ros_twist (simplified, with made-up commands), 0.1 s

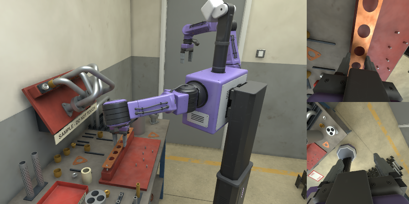R 468 -379 1267, 0 0 -100, 0 -100 0, 94. L 422 313 895, 1 0 -100, -86 -51 0, 44. Base. Camera -348 932 1523, 61 -71 -36, -75 -66 2

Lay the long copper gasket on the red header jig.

right_twist: {linear: {x: 0.000, y: 0.000, z: 0.000}, angular: {x: 0.00, y: 0.00, z: 0.00}}
right_gripper: {position: 0.094}
left_twist: {linear: {x: 0.000, y: -0.001, z: -0.022}, angular: {x: 0.00, y: 0.00, z: 0.00}}
left_gripper: {position: 0.034}
cmd_vel: {linear: {x: 0.000, y: 0.000}, angular: {z: 0.00}}
